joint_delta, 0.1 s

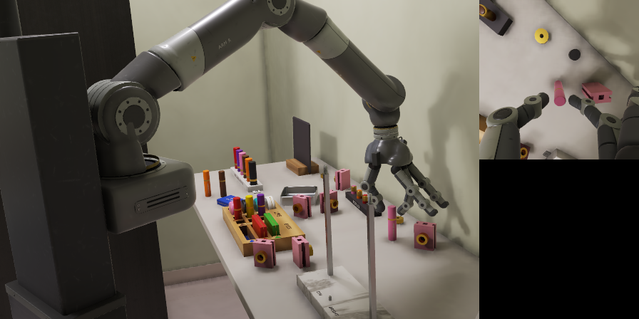R joints 8 57 -5 76 -12 54 57, 712 -141 92, 1 -5 -100, 11 -99 5, 34, tips 0 -30 176, 30 123 159, 0 27 178, -30 121 160. Torso joints 825. Base. Camera -485 -940 593, 64 73 -24, 73 -67 -8

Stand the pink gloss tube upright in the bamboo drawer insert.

R500499500501500499500499t500503500i500503498m500498500r500504496 B500500500
